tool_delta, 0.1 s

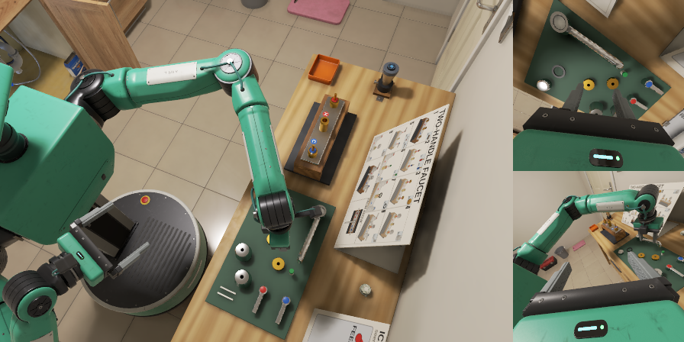R -338 757 247, 61 35 71, 68 23 -69, 110. L -2 1005 292, 7 100 -1, -2 0 -100, 56. Base. Camera 1937, -7 90 44, 100 7 0

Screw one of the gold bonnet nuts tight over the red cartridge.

R500500500 L486541522500493490500 B500500500
